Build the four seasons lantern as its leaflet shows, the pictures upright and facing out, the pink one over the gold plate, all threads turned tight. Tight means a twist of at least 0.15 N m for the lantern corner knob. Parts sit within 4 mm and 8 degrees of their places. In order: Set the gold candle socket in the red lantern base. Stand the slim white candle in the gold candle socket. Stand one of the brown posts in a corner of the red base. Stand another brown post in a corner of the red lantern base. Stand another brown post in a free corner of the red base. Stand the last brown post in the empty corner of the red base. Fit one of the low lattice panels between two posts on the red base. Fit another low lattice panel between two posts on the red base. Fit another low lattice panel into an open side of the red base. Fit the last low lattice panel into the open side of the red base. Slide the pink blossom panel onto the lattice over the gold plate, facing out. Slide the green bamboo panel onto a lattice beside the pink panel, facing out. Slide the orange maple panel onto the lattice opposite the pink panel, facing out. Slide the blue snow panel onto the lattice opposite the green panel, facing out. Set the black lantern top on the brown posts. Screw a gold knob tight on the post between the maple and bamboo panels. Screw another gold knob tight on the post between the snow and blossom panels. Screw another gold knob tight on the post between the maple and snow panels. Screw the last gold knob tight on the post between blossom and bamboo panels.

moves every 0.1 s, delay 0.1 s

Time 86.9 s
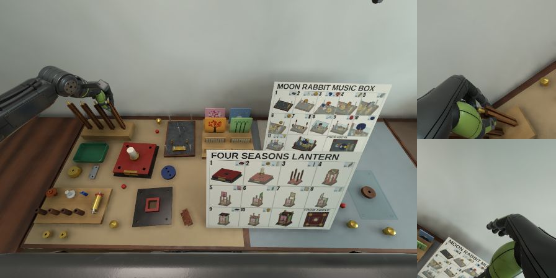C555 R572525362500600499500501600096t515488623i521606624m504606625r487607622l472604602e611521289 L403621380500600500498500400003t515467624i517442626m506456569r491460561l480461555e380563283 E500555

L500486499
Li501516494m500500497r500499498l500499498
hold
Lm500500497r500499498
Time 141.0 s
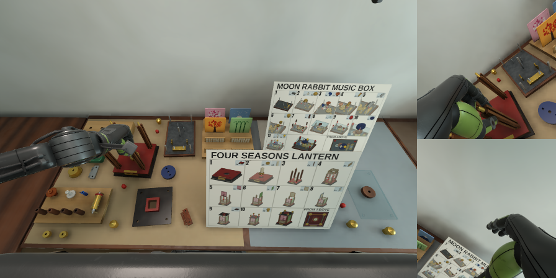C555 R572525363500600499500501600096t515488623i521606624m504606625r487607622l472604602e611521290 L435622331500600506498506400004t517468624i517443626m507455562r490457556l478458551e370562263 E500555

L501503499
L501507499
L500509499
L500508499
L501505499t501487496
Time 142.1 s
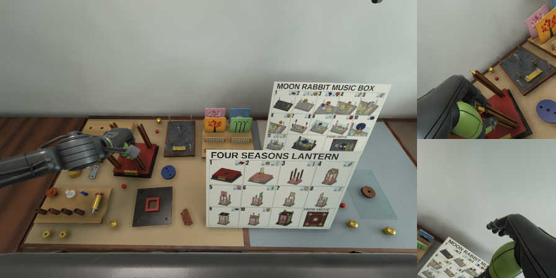C555 R572525363500600499500501600096t515488623i521606624m504606625r487607622l472604602e611521290 L435626331500600506498506400005t516468624i516442626m507455562r490457556l478458551e371564264 E500555

Lt500503500i500497500
Lt500505500i500495500
Lt500508500i499490499m500501505r500502504l500500503
Lt500504500i499493499m500501504l500501503
Lt499500501i499496500m500501507r500502507l501502506
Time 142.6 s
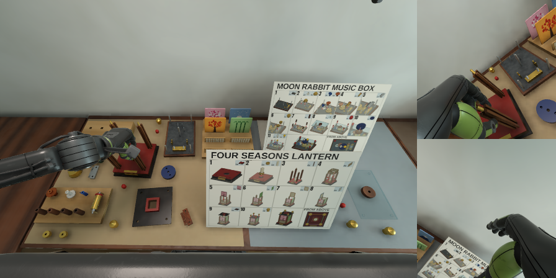C555 R572525363500600499500501600096t515488623i521606624m504606625r487607622l472604602e611521290 L435626331500600506498506400015t516475624i516434625m507456565r490458558l478459553e371564263 E500555

Lm500500503
Lr500500504l500500503
Li500501500m500500502r500500502l500500502
Lr500500502
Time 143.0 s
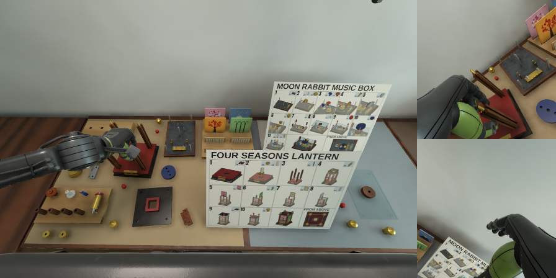C555 R572525363500600499500501600096t515488623i521606624m504606625r487607622l472604602e611521290 L435626331500600506498506400015t515474625i515432626m507456570r490460564l479460558e371564264 E500555

Lr500500502
L500497499m499500502l500501501
L500487499
L500477499m500500502
L500472499m500500502
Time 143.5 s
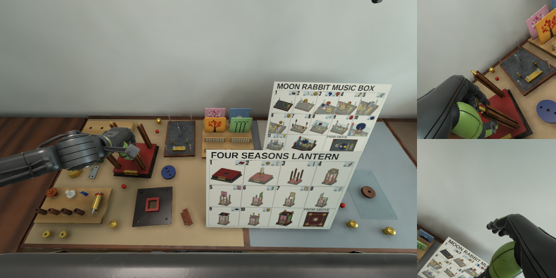C555 R572525363500600499500501600096t515488623i521606624m504606625r487607622l472604602e611521290 L435623331500600506498506400014t515474625i515432626m506456572r490460566l478461560e370562263 E500555

L502473499m500500502
L514481499e504497514
L526490499e510507525
L534496500e516515533
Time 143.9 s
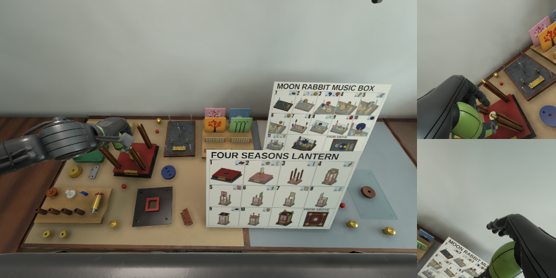C555 R572525363500600499500501600096t515488623i521606624m504606625r487607622l472604602e611521290 L439614331500600506498506400014t515474625i515432626m506457574r490460566l478461560e372561268 E500555

L536499499
L532501499
L525502499
L514502498
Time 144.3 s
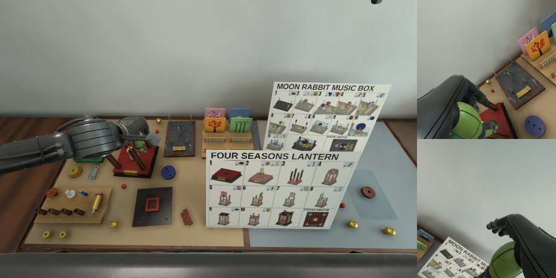C555 R572525363500600499500501600096t515488623i521606624m504606625r487607622l472604602e610521290 L453614331500600506498506400014t515474625i515432626m506457574r490460566l478461560e380568280 E500555

L505500498
hold
hold
hold
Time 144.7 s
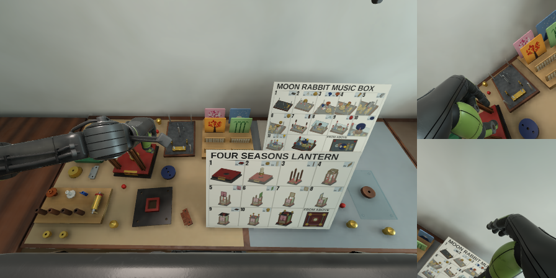C555 R572525362500600499500501600096t515488623i521606624m504606625r487607622l472604602e611521290 L455614331500600506498506400014t515474625i515432626m506457574r490460566l478461560e381569282 E500555

hold
hold
L499499499
hold
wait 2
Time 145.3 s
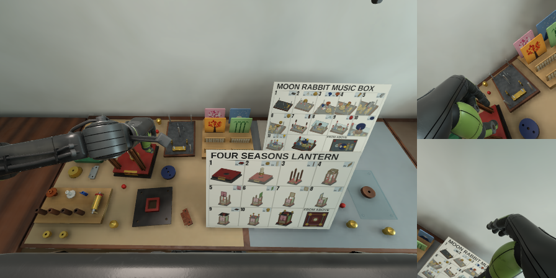C555 R572525362500600499500501600096t515488623i521606624m504606625r487607622l472604602e611521290 L455614331500600506498506400014t515474625i515432626m506457574r490460566l478461560e381569282 E500555

B501496500
B505486500
L501499500 B510472500
L505499501499500500500 B514459500
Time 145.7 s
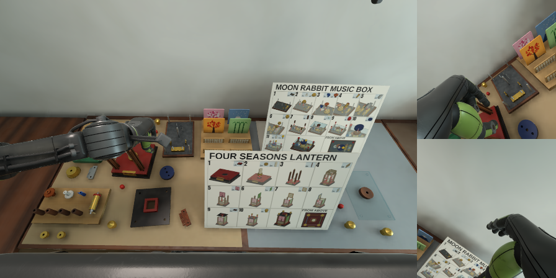C555 R572524363501600500500500600096t515488623i521606624m504606625r487607622l472604602e613521291 L456615331500600506498506400014t515474625i515432626m506457574r490460566l478461560e384569283 E500555

B516451500
B516451500
B515456500
B512466500
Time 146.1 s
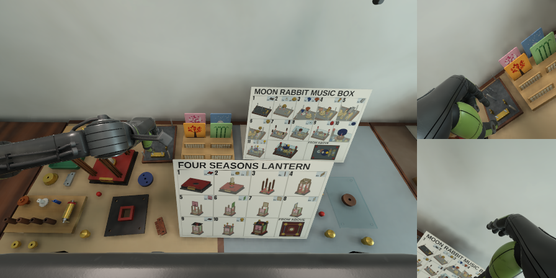C555 R572526363499600499500501600096t515488623i521606624m504606625r487607622l472604602e607521288 L455614331500600505498505400014t515474625i515432626m506457574r490460566l478461560e377569281 E500555

B506481500
hold
hold
hold
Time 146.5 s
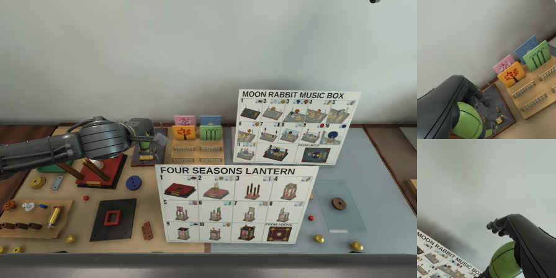C555 R570524362500600499500501600096t515488623i521606624m504606625r487607622l472604602e610520290 L454614330500600505498505400014t515474625i515432626m506457574r490460566l478461560e379569280 E500555

hold
hold
hold
hold
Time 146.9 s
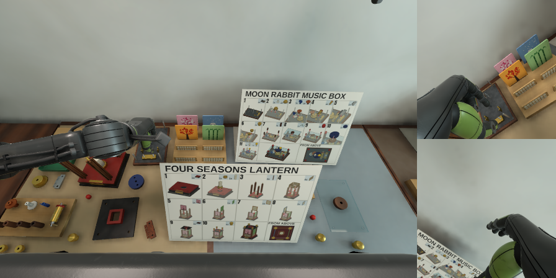C555 R572525363500600499500501600096t515488623i521606624m504606625r487607622l472604602e610521290 L455615331500600505498505400014t515474625i515432626m506457574r490460566l478461560e380569281 E500555

hold
hold
hold
Lt500501500i500499500m500500501
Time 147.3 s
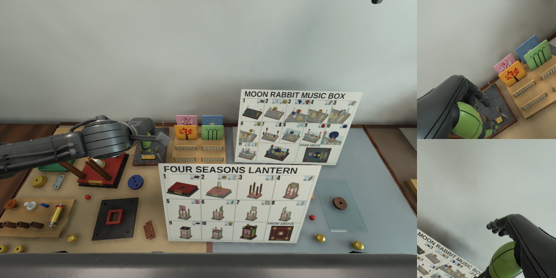C555 R572525362500600499500501600096t515488623i521606624m504606625r487607622l472604602e611521290 L455614331500600505498505400014t515474625i515432626m506457574r490460566l478461560e381569282 E500555

Lt500508501i501490502m499499510
Lt500521502i503478502m499490530
Lt500531499i506470499m499462546
Lt501529497i504476497m500447539
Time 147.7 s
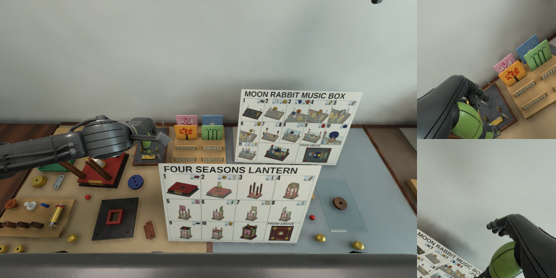C555 R572525363500600499500501600096t515488623i521606624m504606625r487607622l472604602e611521290 L455614331500600505498505400051t515494627i518410628m505445608r490460566l478461560e380569281 E500555

Li505484496m501451518
Li503493498m501472502
Lt500503499m501488498
Li501499500m500495499
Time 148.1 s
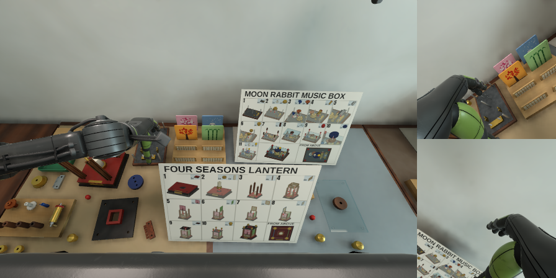C555 R572525362500600499500501600096t515488623i521606624m504606625r487607622l472604602e611521290 L455614331500600505498505400096t515512623i523394624m506395625r490460566l478461560e380569281 E500555

Lm500498500
hold
hold
L500499499500520500500
L500498499500539500500
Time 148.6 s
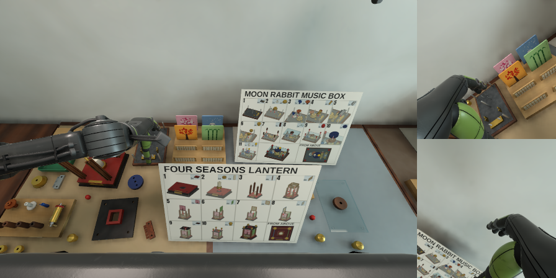C555 R572525362500600499500501600096t515488623i521606624m504606625r487607622l472604602e611521290 L455615331500600505495505400096t515512623i524394624m506393625r490460566l478461560e380569281 E500555

L498497499500544500500
L498497499501542500500e488479484
L499498500501539499500
L499497501500536499500
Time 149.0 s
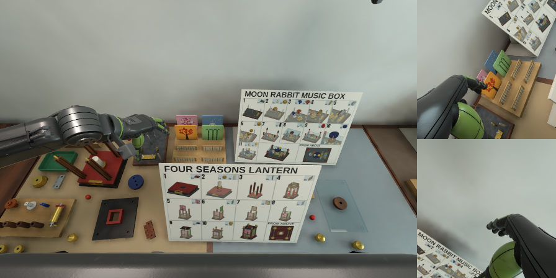C555 R572525363500600499500501600096t515488623i521606624m504606625r487607622l472604602e611521290 L455614331503600503432504427096t515512623i524394624m506393625r490460566l478461560e373559272 E500555

L499497501500536499500
L500497500501537500500
L501498499501538500500
L500497499500540500500
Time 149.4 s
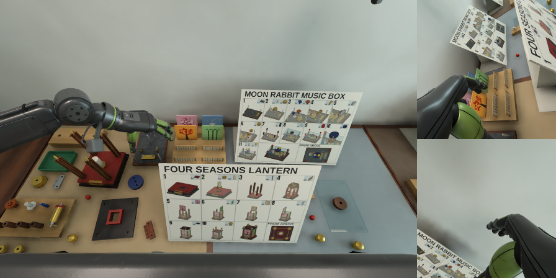C555 R572525363500600499500501600096t515488623i521606624m504606625r487607622l472604602e611521290 L455614331504600501404504472096t515512623i524394624m506393625r490460566l478461560e375559276 E500555

L500498498500544500500
L501498499500548500500e523507534
L501498499500548500500
L503500501501542500500t500484501i500514501m500511500
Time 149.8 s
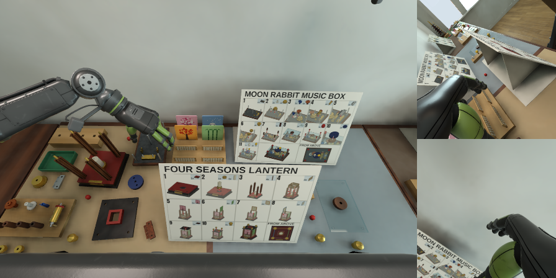C555 R572525362500600499500501600096t515488623i521606624m504606625r487607622l472604602e611521289 L455613331504600497408505538096t515512623i524394624m506393625r490460566l478461560e384562289 E500555

L508507504501530500500t500483501i500516501m500512500
R500499498 L511514506501521501500t500486500i500513500m500512500
L512517506501517501500t500487500i500512500m500512500e525506521
L512517506501517501500t500485500i500513500m500512500e526505520
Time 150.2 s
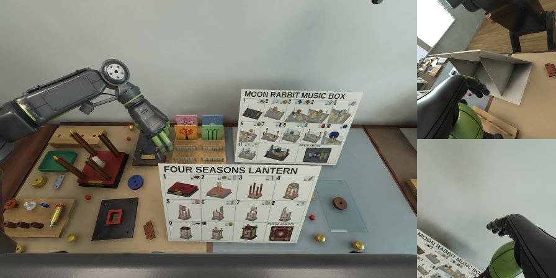C555 R572525362500600499500501600096t515488623i521606624m504606625r487607622l472604602e611521289 L458617333504600497426505567071t515495624i524411625m506407625r490460566l478461560e392564297 E500555

L511517506501516501500t500485500i500512500m500512500e526507518
L511518506501516501500t500489500i500512500m500512500e527507517
L511518506501517501500t500491500i500512500m500512500
L510517506501517501500t500492500i500512500m500512500
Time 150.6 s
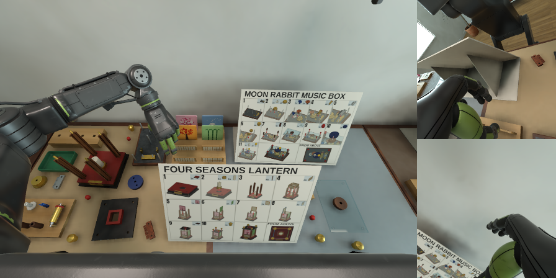C555 R572525362500600499500501600096t515488623i521606624m504606625r487607622l472604602e611521289 L463626336502600497447503585035t515477624i524429625m506425625r490460566l478461560e406568306 E500555

L510518505501517500500t500493500i500505500m500512500
L509518505502516500500t500498500i500504500m500505500
L508519505502516500500t500497500m500504500
L507519504501517501500t500498499i500503499m500501499
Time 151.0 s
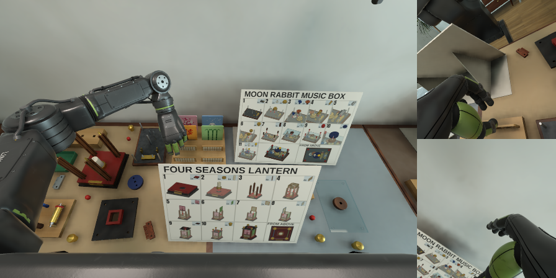C555 R572525362500600499500501600096t515488623i521606624m504606625r487607622l472604602e611521289 L467634339501600498470502595021t515472624i524437625m506435625r490460566l478461560e417571310 E500555

L506520503501517501500t500498500i500501500m500502500
L505520502502516500500t500497499i500502499m500502499
L503521501502516500500t500492498i499504499m500504499r500500497l501499498
L501517500501514500500t500501500i500499500m500500501r499500500l501500500
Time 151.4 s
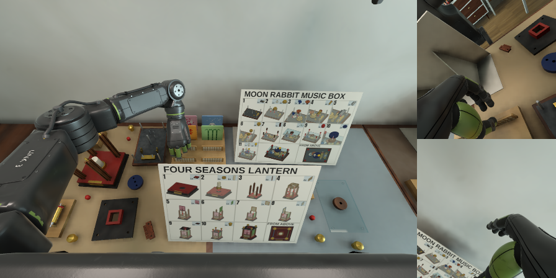C555 R572525362500600499500501600096t515488623i521606624m504606625r487607622l472604602e610521289 L470644341500600500494500600013t515467623i523440624m506438624r490460565l479461559e427574312 E500555

L500508500r500500501
Lm500498501l500500501
hold
Lt500500501
L500503499
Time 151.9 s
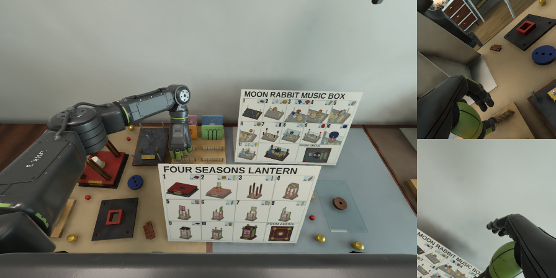C555 R572525362500600499500501600096t515488623i521606624m504606625r487607622l472604602e611521289 L470646341500600500500500600018t515470624i524437625m506437626r490460566l479461560e429575313 E500555

L500512498
L500519498500500501500
L499521499e514507500
L499516499
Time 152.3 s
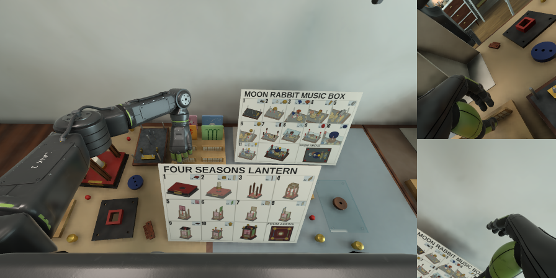C555 R572525362500600499500501600096t515488623i521606624m504606625r487607622l472604602e611521289 L470651341500600500500500600017t515469625i524437625m506437626r490460566l479461560e432578312 E500555

L499508499
hold
hold
Lt500494500i500504501m500506500
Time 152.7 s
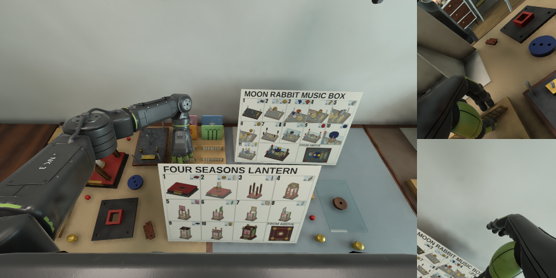C555 R572525362500600499500501600096t515488623i521606624m504606625r487607622l472604602e610521289 L470655341499600500500500600017t515469625i524437625m506437626r490460566l479461560e434579312 E500555

hold
Lt500494500i500505500m500506500
Lt500494500i500507500m500506500
Lt500495500i500506500m500506500
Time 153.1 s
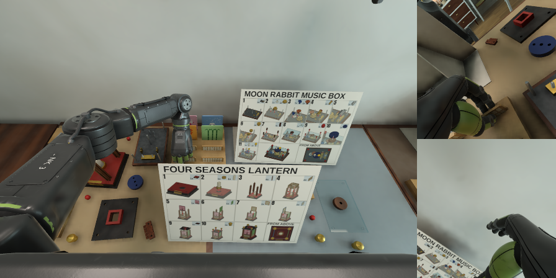C555 R572525362500600499500501600096t515488623i521606624m504606625r487607622l472604602e610521289 L470655341499600500500500600006t515463625i524442626m506443626r490460566l479461560e434579312 E500555

Lt500494499i500507499m500506499
Lt500494498i499503499m500503498r500500499
Lt501488496i499504498m500504497r500500497l500500498
Lt501483493i498506497m499506496l501500497
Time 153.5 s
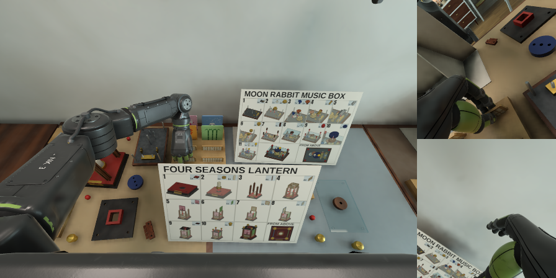C555 R572525362500600499500501600096t515488623i521606624m504606625r487607622l472604602e610521289 L470655341499600500500500600000t515461625i524446626m506446626r490460565l479461559e434579312 E500555

Lm499507496r500500497
L499496499i498508497m499509496r500500497l501499497
L499491499t502485495m500509496
L499487499r500500497l500500498
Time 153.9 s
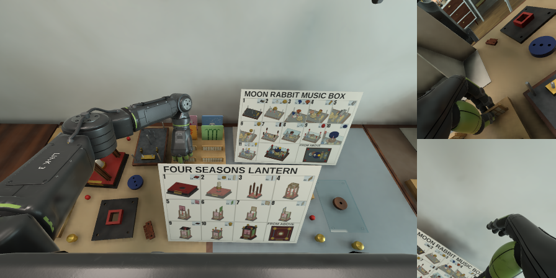C555 R572525362500600499500501600096t515488623i521606624m504606625r487607622l472604602e610521289 L470654341499600500500500600000t515460624i524446626m506446626r491460561l479460555e433578312 E500555

L499486498l500500498
L499488499r499500497l500500498
hold
Lr500499498l500499498
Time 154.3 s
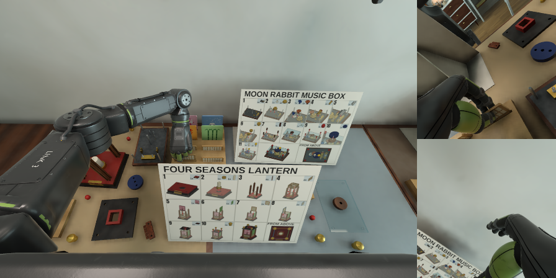C555 R572525362500600499500501600096t515488623i521606624m504606625r487607622l472604602e610521289 L470649341499600500500500600000t515460625i524446626m507446626r490460558l479460553e431576313 E500555

hold
hold
L499490498500493500500r499499499l500499499
L499481498500485500500
L498477499500482499500
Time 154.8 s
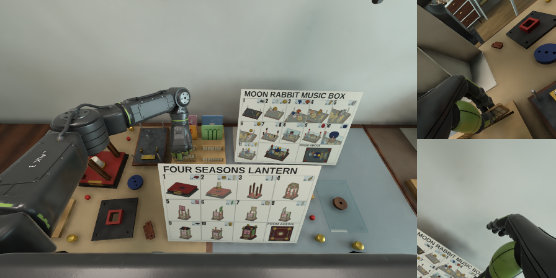C555 R572525362500600499500501600096t515488623i521606624m504606625r487607622l472604602e610521289 L470646341499600500490500599000t515460625i524446626m507446626r490458557l478458551e428575312 E500555

L499479499499482499500r500498499
L499478499499482499500
L499478499499482500500e483492497
L497478499500483500500e481489497
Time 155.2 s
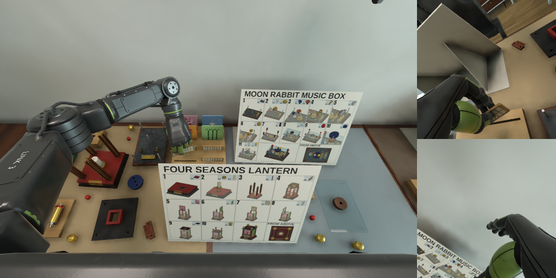C555 R572525362500600499500501600096t515488623i521606624m504606625r487607622l472604602e611521289 L470637341500600499464501593000t515460625i524446626m507446626r490457556l478458551e420572311 E500555

L495478499500482499500
L493480499500482499500
L491480499499482499500
L490481500499482499500
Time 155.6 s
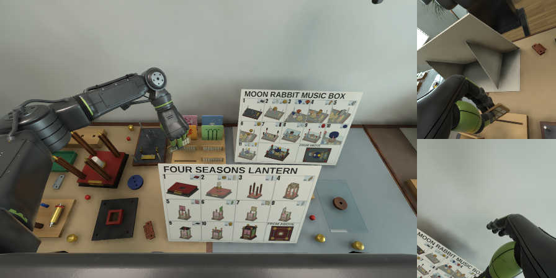C555 R572525362500600499500501600096t515488623i521606624m504606625r487607622l472604602e611521289 L468628341501600498440502580000t515460625i524446626m507446626r490457556l478458551e410569308 E500555

L488481500500482500500
L486483500500483500500
L485484499500483499500
L484486499500482499500
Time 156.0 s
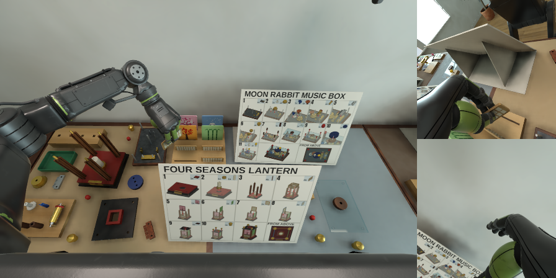C555 R572525362500600499500501600096t515488623i521606624m504606625r487607622l472604602e611521289 L463622341501600499424502565000t515460625i524446626m507446626r490457556l478458551e402567304 E500555

L482488500500482499500
L481490500500482499500e479491485
L480490500499482500500e480491484
L480490500500482500500
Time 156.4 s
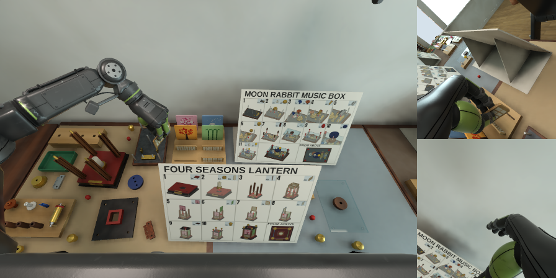C555 R572525362500600499500501600096t515488623i521606624m504606625r487607622l472604602e611521289 L455617342502600499408503539000t515460625i524446626m507446626r490457556l478458551e390564295 E500555

L480492500500482499500
L480493500500483499500
L480492500500483500500
L480492500500482500500
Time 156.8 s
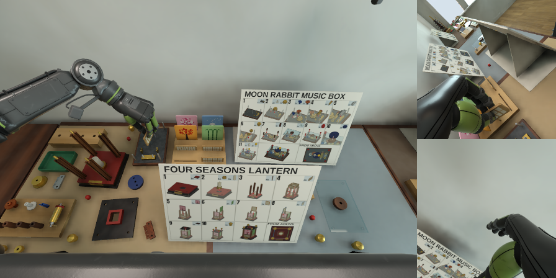C555 R572525362500600499500501600096t515488623i521606624m504606625r487607622l472604602e611521289 L447614342503600500401503513000t515460625i524446626m507446626r490457556l478458551e382562287 E500555

L480492500500482499500
L480493500500482499500
L481492500500483500500
L481492500500483500500
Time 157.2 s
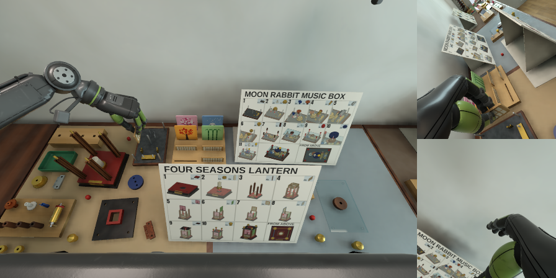C555 R572525362500600499500501600096t515488623i521606624m504606625r487607622l472604602e611521289 L438611343504600500401504487000t515460625i524446626m507446626r490457556l478458551e376559278 E500555

L481492500500482500500
L480492500500482500500
L480491500500482500500
L481492500500482500500
